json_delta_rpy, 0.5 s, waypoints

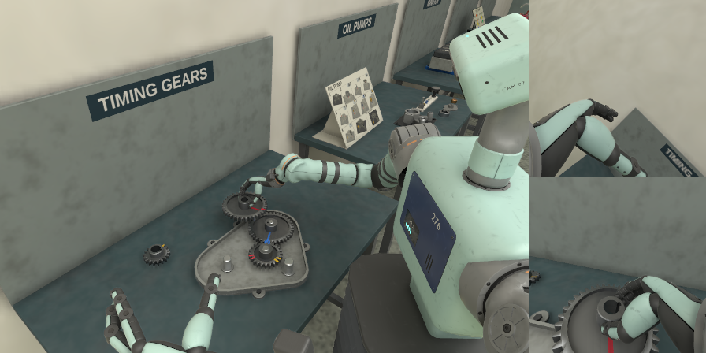R 420 -452 90, 45 35 -82, 62 -78 0, 33, tips 12 17 104, 19 64 105, 4 63 105. L 464 237 496, 25 -97 3, -97 -25 1, 81, tips 13 10 103, 18 -89 104, 3 -89 105. Camera 366 483 805, 0 -83 -55, -100 -1 2

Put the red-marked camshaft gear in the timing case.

{"right": {"position": {"x": 25.1, "y": 119.2, "z": 1.9}, "rotation": {"roll": 0.4, "pitch": -0.3, "yaw": 32.9}, "grip": 0.23, "thumb": {"thumb_x": 6.0, "thumb_y": 36.0, "thumb_z": -15.1}, "index": {"index_x": -1.5, "index_y": -18.9, "index_z": -4.9}, "middle": {"middle_x": 0.2, "middle_y": -17.3, "middle_z": -6.3}}, "left": {"position": {"x": -0.5, "y": 0.8, "z": 0.0}, "rotation": {"roll": 0.0, "pitch": -0.1, "yaw": 0.0}}}
